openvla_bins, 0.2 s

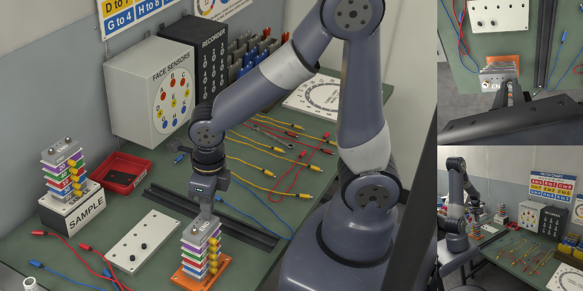R -23 140 1114, -1 80 60, 30 -57 77, 12. Base. Camera 943, 1 -81 -59

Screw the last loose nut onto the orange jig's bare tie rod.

128 130 129 126 147 142 0 128 128 128
